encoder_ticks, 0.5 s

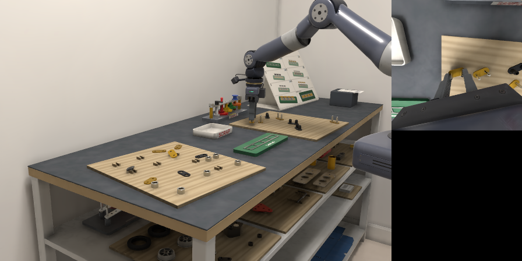R joints -6 66 48 0 66 -32, 676 62 45, 1 0 -100, 61 -79 0, 31. Torso joints 501. Base. Camera -447 1120 381, 79 -55 -25, -57 -82 1
1984,2800,2589,2049,2798,1681,31,501,0,0,2048

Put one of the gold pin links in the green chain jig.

1919,2659,2807,2069,2680,1783,0,501,0,0,2048
